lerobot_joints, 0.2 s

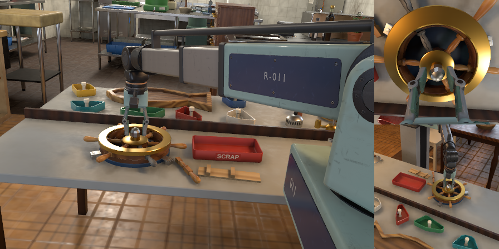R joints 55 82 132 195 0 -82 -155, 500 -634 73, 0 0 -100, 98 18 0, 41. Torso joints 666. Base. Camera 288 393 500, 5 -93 -36, -100 -7 7
{"j1.pos": 54.7, "j2.pos": 81.6, "j3.pos": 131.7, "j4.pos": 195.4, "j5.pos": 0.0, "j6.pos": -81.8, "j7.pos": -155.1, "grip.pos": 43, "t1.pos": 666.4, "forward.pos": 0.0, "left.pos": 0.0, "turn_left.pos": 0.0}

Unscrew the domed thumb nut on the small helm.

{"j1.pos": 54.7, "j2.pos": 81.6, "j3.pos": 132.3, "j4.pos": 194.7, "j5.pos": 0.1, "j6.pos": -81.7, "j7.pos": -121.7, "grip.pos": 43, "t1.pos": 666.4, "forward.pos": -0.1, "left.pos": 0.0, "turn_left.pos": 0.0}
